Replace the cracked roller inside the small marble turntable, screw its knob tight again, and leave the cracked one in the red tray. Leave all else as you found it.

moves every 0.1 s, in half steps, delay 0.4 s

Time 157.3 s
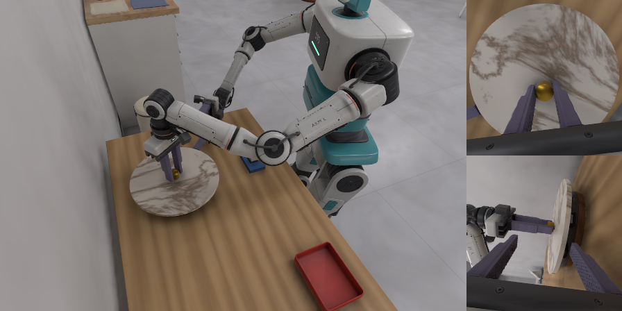C544 R464664438468501405500600501096e519626558 L451670401500600500446500416031e521622383

L500500500500542500500e502500499
L500500500500572500500
L501500502500600500500
L500498500501614502500
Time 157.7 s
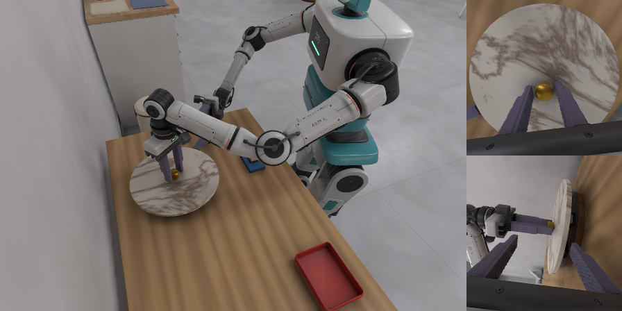C544 R464664438468501405500600501096e519626558 L451670401500600500445500416041e521622382

L500498500501618502500
L500500500500618500500
L498500501500618500500
L499500498500618500500
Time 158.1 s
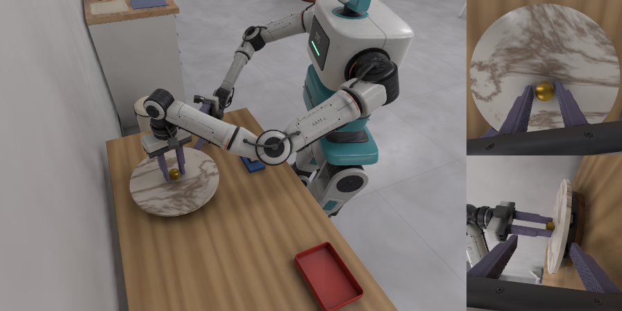C544 R464664438468501405500600501096e519626558 L452670401500600500407500462041e522620380

L500500500500620500500
L500500500501620502500e500494494
L500500500501618502500
L500500500498618501500
